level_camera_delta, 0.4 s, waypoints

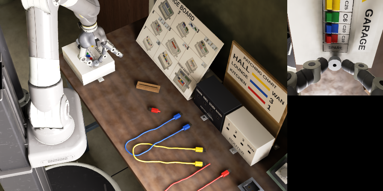R -203 1422 1304, 5 100 -8, 84 0 54, 23, tips 0 -25 176, 30 104 173, 0 21 178, -30 106 172. Camera 1521, 0 79 62, 100 0 0

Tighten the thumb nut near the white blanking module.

R501486498509500506509t500496500i500513491m500505500r500512491
